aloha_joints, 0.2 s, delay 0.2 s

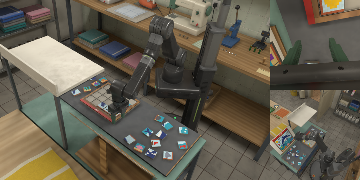R joints -59 50 74 0 56 -77, 409 455 77, 0 0 -100, -70 -72 0, 56. Torso joints 452. Base. Camera 359 1422 1081, -2 -77 -63, -100 -2 6
[-1.032, 0.878, 1.292, -0.004, 0.974, -1.338, 0.51, 0.452, 0.000, 0.000, 0.000]

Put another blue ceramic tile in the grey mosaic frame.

[-1.179, 0.956, 1.167, 0.003, 1.019, -1.146, 0.51, 0.452, 0.000, 0.000, 0.000]
